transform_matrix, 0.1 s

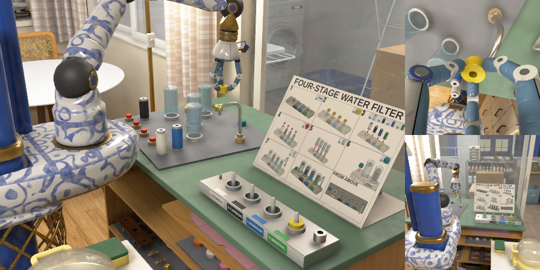R 548 16 208, -9 5 -99, -33 -94 -2, 27, tips 0 -19 146, 20 12 146, -19 12 146. Base. Camera -337 -1198 659, 51 77 -38, 83 -56 -1
matrix: 0.941 -0.326 -0.085 0.548 -0.323 -0.945 0.053 0.016 -0.097 -0.022 -0.995 0.208; gripper: 0.027; thumb: 0.000 -0.019 0.146; index: 0.020 0.012 0.146; middle: -0.019 0.012 0.146
base: 0.000 0.000 0.000

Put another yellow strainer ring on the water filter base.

matrix: 0.880 -0.471 -0.064 0.533 -0.468 -0.882 0.052 -0.022 -0.081 -0.015 -0.997 0.203; gripper: 0.013; thumb: 0.000 -0.007 0.140; index: 0.005 0.002 0.139; middle: -0.005 0.001 0.138
